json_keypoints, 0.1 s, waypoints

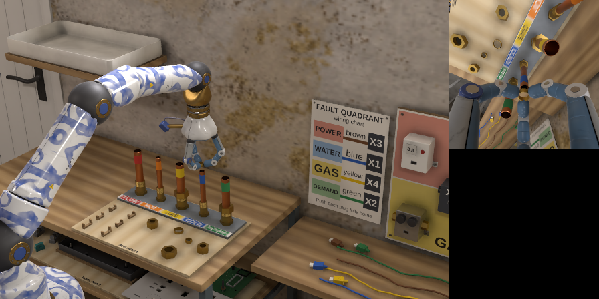R 634 -73 167, 1 0 -100, 100 -1 1, 15, tips 0 -16 132, 14 8 132, -13 7 132. Base. Camera -629 -1033 994, 74 51 -44, 56 -83 -2
{"arm": {"points": [633.0, -72.7, 287.5, 616.5, -73.0, 167.3, 651.7, -73.2, 167.6], "thumb": [0.0, -16.2, 131.5], "index": [13.9, 7.6, 131.6], "middle": [-13.0, 6.6, 132.0]}, "base": [0.0, 0.0, 0.000]}

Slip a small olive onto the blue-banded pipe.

{"arm": {"points": [635.2, -74.2, 271.7, 625.5, -74.3, 151.6, 646.1, -74.3, 151.7], "thumb": [0.0, -14.2, 130.5], "index": [10.5, 6.1, 129.4], "middle": [-9.5, 4.4, 130.0]}, "base": [-0.3, 0.0, 0.000]}
